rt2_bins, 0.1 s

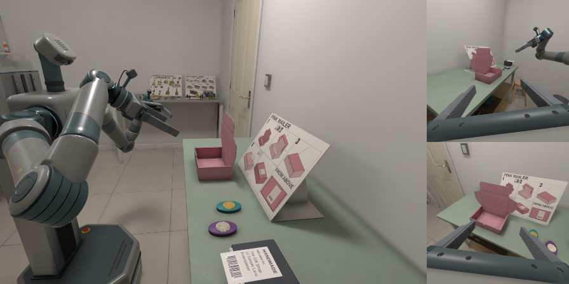R 528 -175 1081, 72 40 -57, 42 -90 -11, 128. L 407 331 1000, 52 -84 -16, -81 -54 22, 128. Base. Camera 638 -937 1303, 7 93 -35, 100 -6 3

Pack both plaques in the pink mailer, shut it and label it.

0 129 127 127 127 129 128 0 129 127 128 129 128 128 0 128 128 128
